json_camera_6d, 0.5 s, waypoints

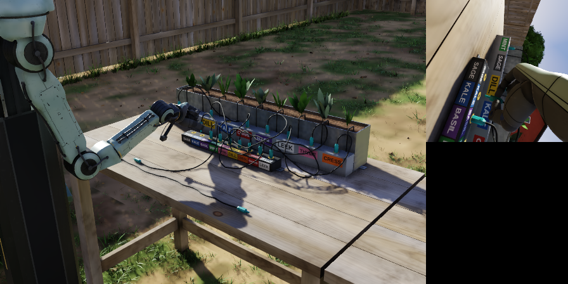R -41 -71 1948, 84 32 44, -30 -42 86, 1, tips 23 40 128, 25 66 131, 8 54 75, -14 52 67. Base. Camera 760, -3 -92 -38
{"arm": {"position": [-0.041, -0.071, 1.948], "rotation": [-0.462, 0.850, 0.253, -0.295, -0.417, 0.860], "gripper": 0.001, "thumb": [0.023, 0.040, 0.128], "index": [0.025, 0.066, 0.131], "middle": [0.008, 0.054, 0.075], "ring": [-0.014, 0.052, 0.067]}, "base": [0.000, 0.000, 0.000]}

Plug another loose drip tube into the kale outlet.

{"arm": {"position": [-0.039, -0.063, 1.952], "rotation": [-0.399, 0.889, 0.226, -0.305, -0.361, 0.881], "gripper": 0.001, "thumb": [0.025, 0.050, 0.124], "index": [0.027, 0.055, 0.124], "middle": [0.008, 0.055, 0.074], "ring": [-0.014, 0.052, 0.067]}, "base": [0.000, 0.000, 0.000]}
